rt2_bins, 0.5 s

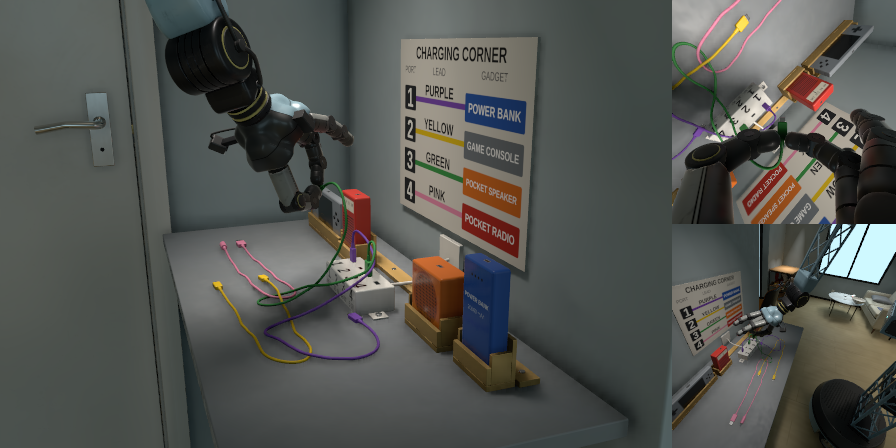R 625 518 174, 39 57 -72, 10 76 65, 5, tips 0 -17 159, 30 95 176, 0 11 161, -30 95 176. Camera 773 -483 393, -11 96 -27, 99 11 -2

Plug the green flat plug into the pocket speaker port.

0 172 63 134 89 72 160 255 128 128 128 128 128 128 128 128 128 128 128 128
